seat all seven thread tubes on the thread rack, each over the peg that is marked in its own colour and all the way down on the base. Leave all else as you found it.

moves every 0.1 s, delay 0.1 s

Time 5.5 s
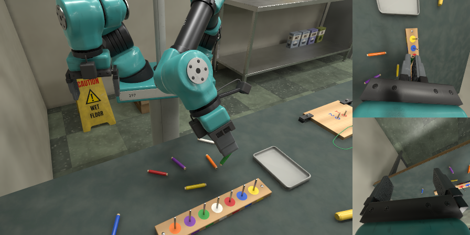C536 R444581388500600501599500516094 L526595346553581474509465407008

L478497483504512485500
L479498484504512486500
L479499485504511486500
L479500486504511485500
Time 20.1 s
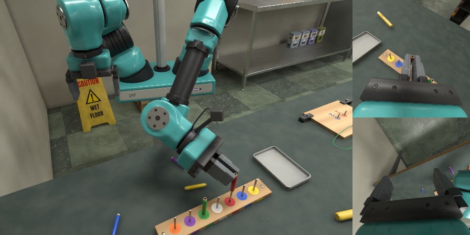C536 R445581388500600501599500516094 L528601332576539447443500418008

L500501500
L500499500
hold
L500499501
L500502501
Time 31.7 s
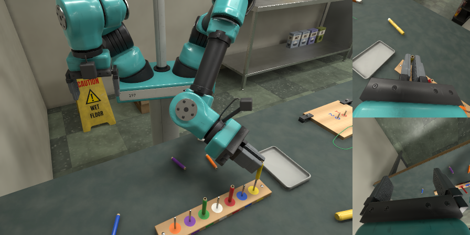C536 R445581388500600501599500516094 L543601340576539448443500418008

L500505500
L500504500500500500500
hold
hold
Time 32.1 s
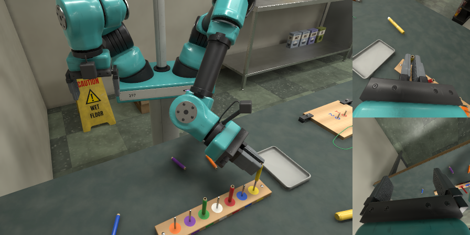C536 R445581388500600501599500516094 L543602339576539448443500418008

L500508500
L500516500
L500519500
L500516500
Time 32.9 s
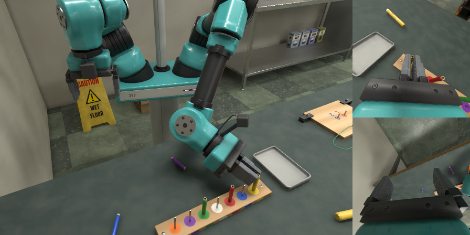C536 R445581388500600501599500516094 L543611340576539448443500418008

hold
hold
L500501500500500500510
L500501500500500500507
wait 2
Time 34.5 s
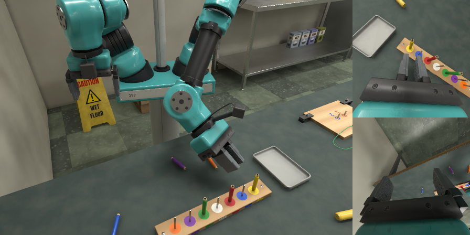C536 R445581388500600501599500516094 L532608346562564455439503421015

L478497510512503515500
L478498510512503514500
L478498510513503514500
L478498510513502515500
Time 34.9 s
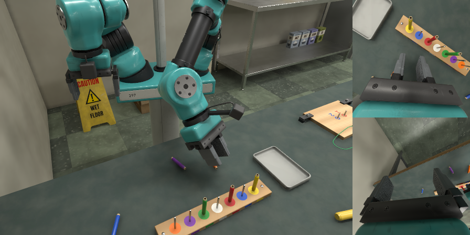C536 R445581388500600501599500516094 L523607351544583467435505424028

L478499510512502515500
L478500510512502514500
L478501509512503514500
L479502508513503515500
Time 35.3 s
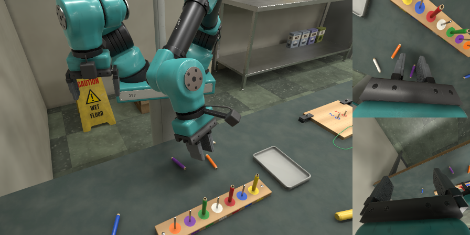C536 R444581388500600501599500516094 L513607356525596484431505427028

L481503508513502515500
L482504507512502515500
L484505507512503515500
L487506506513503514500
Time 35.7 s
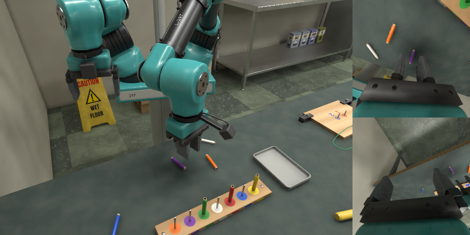C536 R444581388500600501599500516094 L504609360499600505427503432028

L490507504513502514500
L492509503512502515500
L495509502511502513500
L498508500509502510500
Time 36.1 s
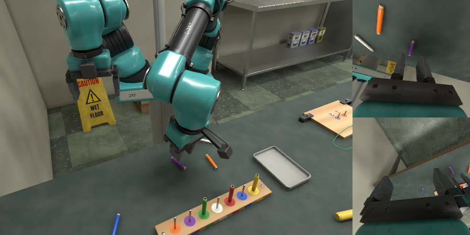C536 R445581388500600501599500516094 L501612362482596522425501434028

L499506500506501506500
L500503500503501503500
hold
hold
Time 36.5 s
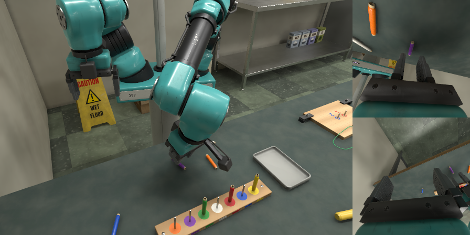C536 R445581388500600501599500516094 L500614362475592530423500436028

hold
L502510500500498500500
L503519500
L502520500
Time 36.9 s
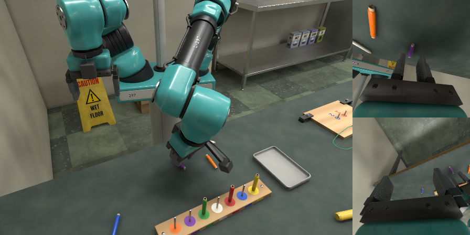C536 R445581388500600501599500516094 L501617362475592529424500435028

L500515500500499500500
L500510500
L500506500
hold
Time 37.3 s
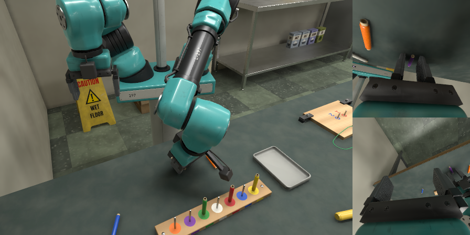C536 R444581388500600501599500516094 L501622362474592529425500434028

L500502500500500500472
hold
hold
L499502499
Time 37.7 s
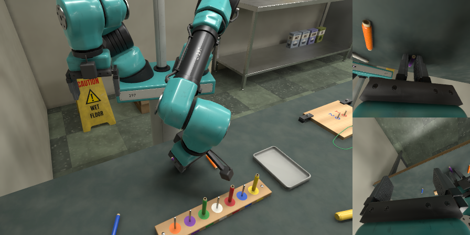C536 R445581388500600501599500516094 L502622362475592529425500434009

R500500500
hold
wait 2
L500496500
L500488500499500500500
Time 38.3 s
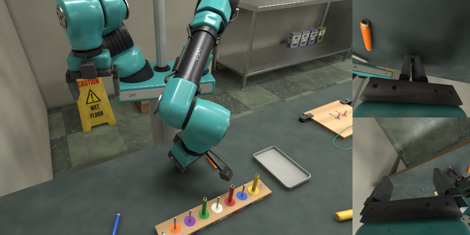C536 R445581388500600501599500516094 L501622362475592529425500434008

L501480499495499494500
L503476498491498488500
L505476496488498486500
L508477493487498485500
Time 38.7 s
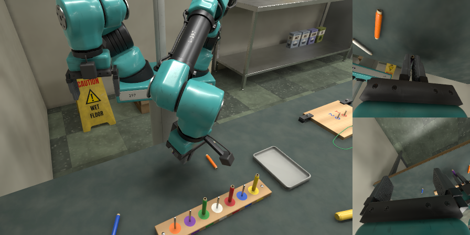C536 R445581388500600501599500516094 L503612361487598517427502432008

L509479490488498485500
L509480487488497485500
L508482485488497485500
L506484483488498485500
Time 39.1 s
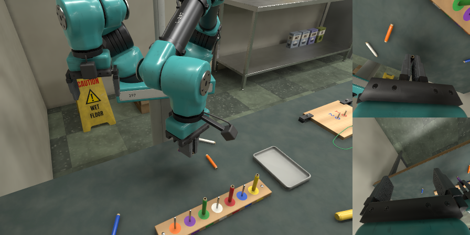C536 R445581388500600501599500516094 L506604356506600500429504429008

L504486481488498485500
L502487480488498485500
L501490479488497485500
L498492478487497485500
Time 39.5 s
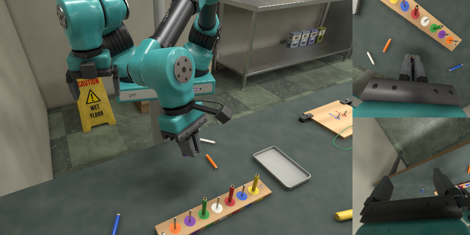C536 R445581388500600501599500516094 L507598346530593480433505426008

L495493477487498485500
L492494477488498485500
L491497478488498486500
L489499479488498486500
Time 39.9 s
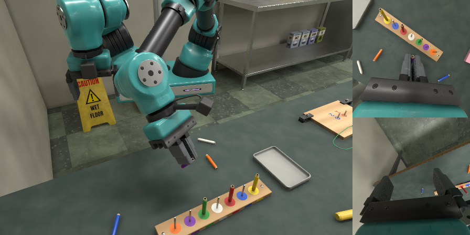C536 R445581388500600501599500516094 L503595337549579464437504423008

L488501480488497485500
L487503482488497485500
L489504487489498487500
L494503493493499491500
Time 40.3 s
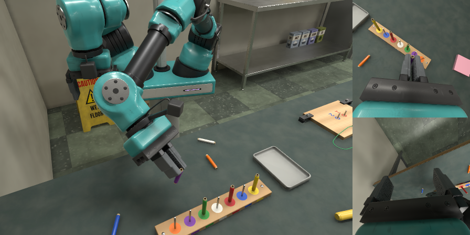C536 R445581388500600501599500516094 L498595330564562455440503420008

hold
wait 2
L500501500
hold
hold
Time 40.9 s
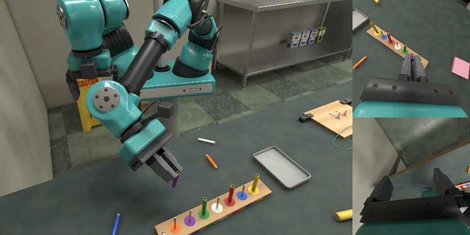C536 R445581388500600501599500516094 L497596329567557452441502419008

L500502500496505497500
L500505500493509494500
L499506500492511492500
L498505500492511492500
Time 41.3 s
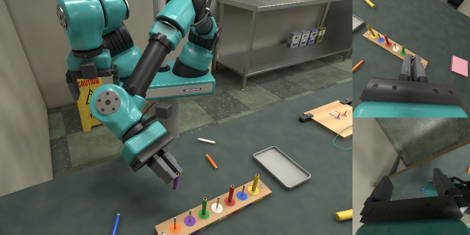C536 R445581388500600501599500516094 L497598329565547440432500426008

L499504501494508495500
L500503501497505497500
L500501500
L500500499499501499500
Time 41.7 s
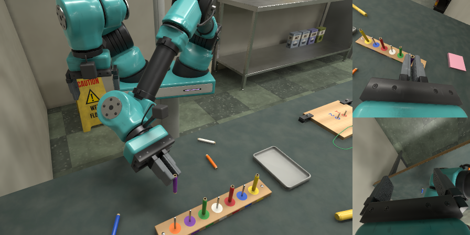C536 R445581388500600501599500516094 L497599329562540433426500432008

hold
hold
hold
L509500491
L518500482
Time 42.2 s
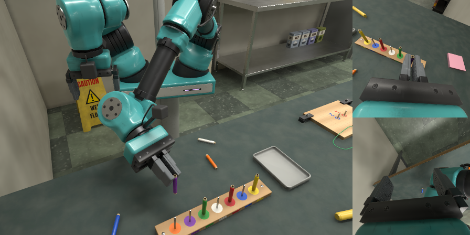C536 R445581388500600501599500516094 L497599329562539432426500433008

L519503482
L513503486
L508503492
L504503496
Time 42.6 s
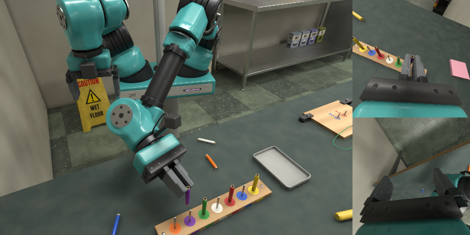C536 R445581388500600501599500516094 L503600321562539432426500433008

L501504499
L500504500
L500504500
L500504500
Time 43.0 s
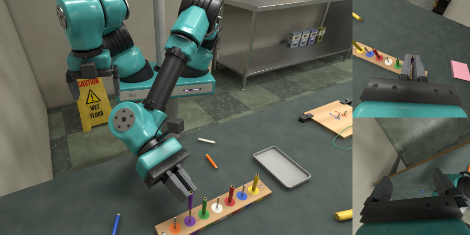C536 R445581388500600501599500516094 L504601321562539432426500433008

hold
L500501500
hold
hold
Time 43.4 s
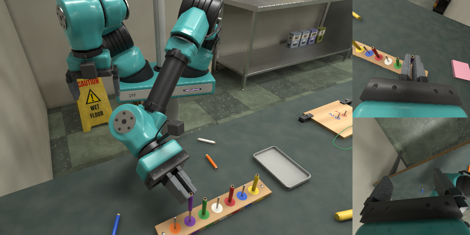C536 R445581388500600501599500516094 L504602321562539432426500433008

L500508500
L500516500
L500519500
L500516500
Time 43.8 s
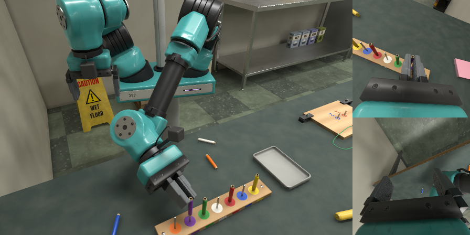C536 R445581388500600501599500516094 L504607321562539432426500433008

L500512500
L500507500
hold
hold
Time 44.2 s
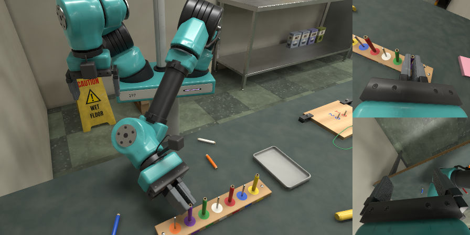C536 R445581388500600501599500516094 L504611321562539432426500433008

hold
L500501500
L500502500
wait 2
L500502500500500500510
L500502500500500500507
hold
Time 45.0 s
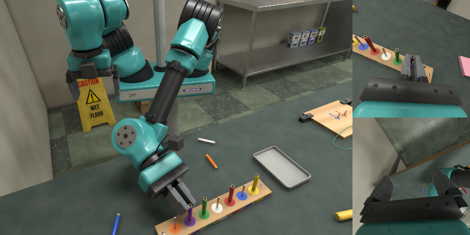C536 R445581388500600501599500516094 L504612321562539432426500433015

hold
hold
hold
hold
L494494506
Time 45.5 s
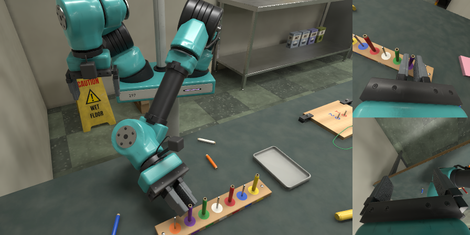C536 R445581388500600501599500516094 L504612321562539432426500433015

L489490513501500501500
L490491515504498507500
L496496515508496512500
L502498518509496514500
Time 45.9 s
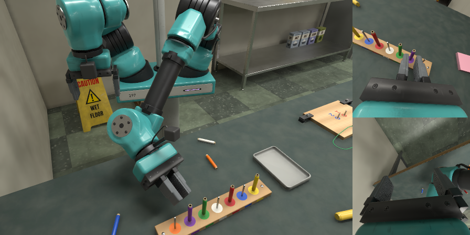C536 R445581388500600501599500516094 L501609326560546435427498431015

L507499522510496515500
L511498525510496516500
L513498528510496515513
L516497531509496515500
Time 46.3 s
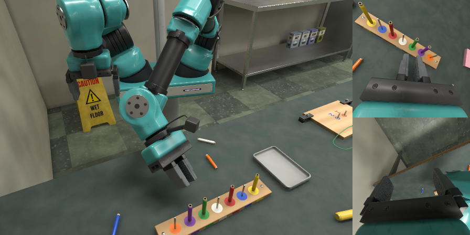C536 R445581388500600501599500516094 L505608336551567447433493426015

L517498533509496515500
R500500500 L517498533510496515500
L517499534510496515500
L517499534510496515500
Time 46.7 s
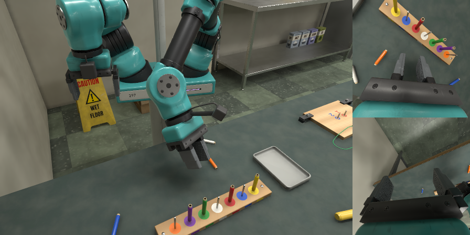C536 R445581388500600501599500516094 L513607350537584461439490421028

L515499534510496515500
L513499534510496515500
L512500533510496515500
L510502531510496515500
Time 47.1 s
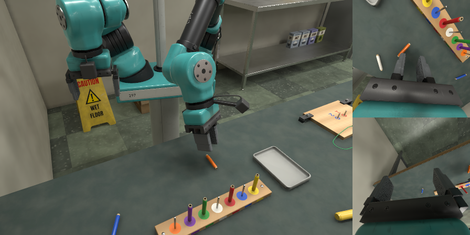C536 R445581388500600501599500516094 L519607364519595476446490416028

L508502529510496515500
L505503527510496515500
L504504524510496514500
L502506521511497515500
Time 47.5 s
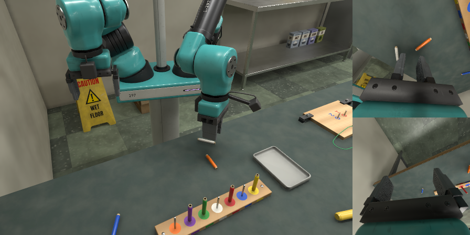C536 R445581388500600501599500516094 L523608377498600491454492412028

L500506518510497515500
L500507515510496515500
L499508511510496514500
L499508507508497513500
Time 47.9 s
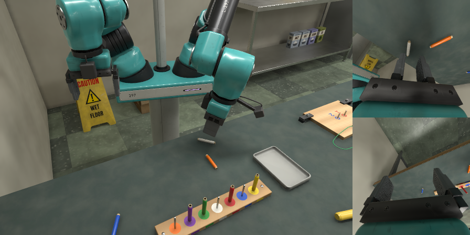C536 R445581388500600501599500516094 L523611384477597506460496408028

L499507503507498511500
L500505501505499507500
L500504500
L500501500501500501500
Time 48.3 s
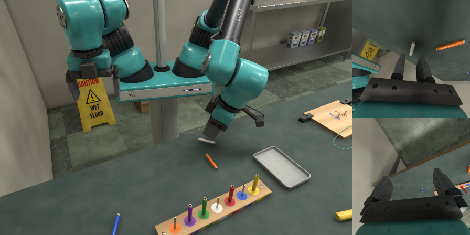C536 R445581388500600501599500516094 L523613386464592514463500407028

hold
hold
hold
L501510500500498500500
L502519499
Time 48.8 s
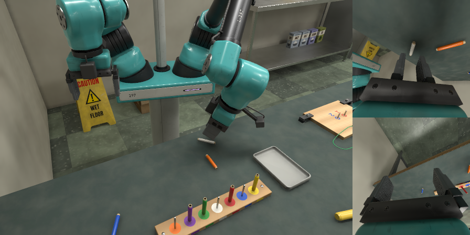C536 R445581388500600501599500516094 L523614386464592514463500407028

L502519499500499500500
L501514500
L500510500
L500506500
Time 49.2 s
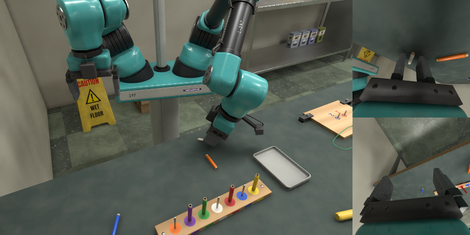C536 R445581388500600501599500516094 L524621386463592514465500406028

L500502500
L500502500500500500472
hold
hold
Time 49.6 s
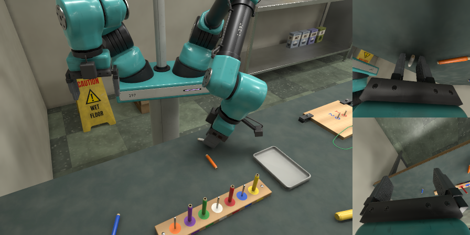C536 R445581388500600501599500516094 L524622386463592514465500406023

hold
hold
hold
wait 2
L499496499
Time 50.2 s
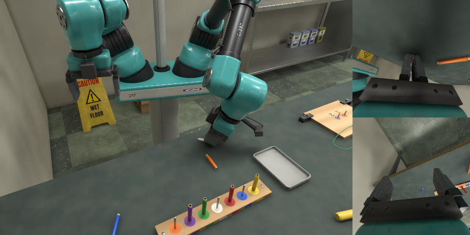C536 R445581388500600501599500516094 L524622386463592514465500406008

L500488499499500499500
L501480498496501493500
L502477496494502486500
L504476492492502483500
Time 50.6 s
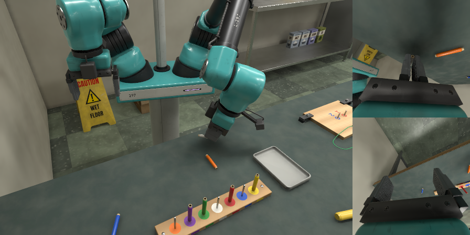C536 R444581388500600501599500516094 L524615385473596509464499407008

L506477488492502483500
L506479484492502483500
L506481481492502483500
L505482477491502483500
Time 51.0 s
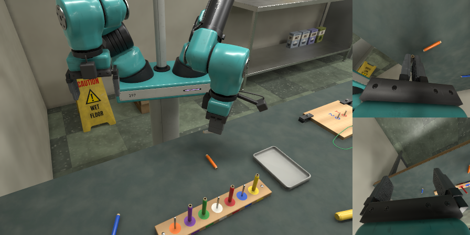C536 R445581388500600501599500516094 L526606379495600498460496408008

L504484475492502483500
L501486472492502482500
L500488470492502482500
L497490469492503483500
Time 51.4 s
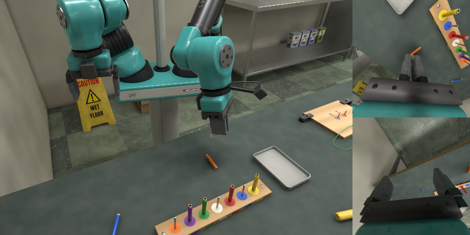C536 R445581388500600501599500516094 L527599366524596483456495410008

L494491468491503483500
L491493468491502483500
L490495467492502482500
L487497468492502482500
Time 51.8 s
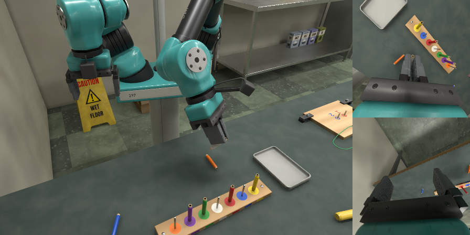C536 R445581388500600501599500516094 L523595352546584470451496413008

L486499470491503483500
L485501473491503483500
L485503475492502483500
L485505479492502482500
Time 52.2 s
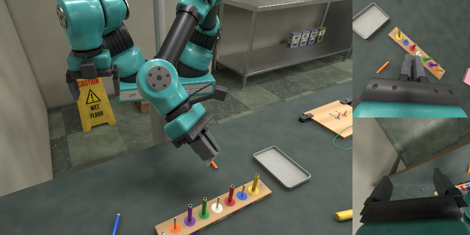C536 R445581388500600501599500516094 L515595340564565458447497415008

L488507484492502483500
L491508489493502485500
L495507493495502488500
L498506497496501492500
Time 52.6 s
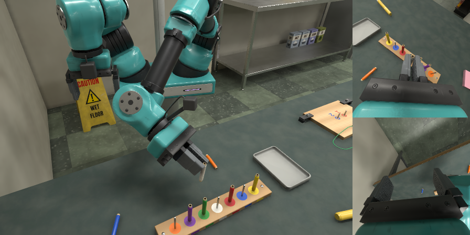C536 R445581388500600501599500516094 L511598335574544449444499417008

L500503499498501495500
L500502500
L500501500500500499500
hold
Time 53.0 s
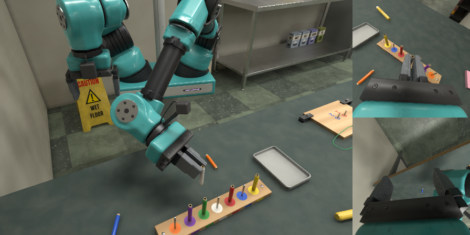C536 R445581388500600501599500516094 L511599334576539448443500418008

hold
hold
L511501494
L522501487
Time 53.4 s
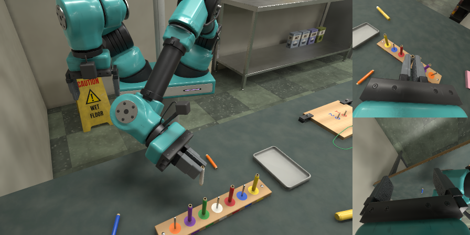C536 R444581388500600501599500516094 L512599333576539448443500418008

L522502487
L516503490
L509503494
L505504497
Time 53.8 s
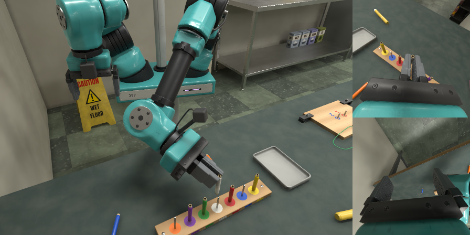C536 R444581388500600501599500516094 L519600329576539448443500418008

L501504499
L500504500
L500504500
L500504500
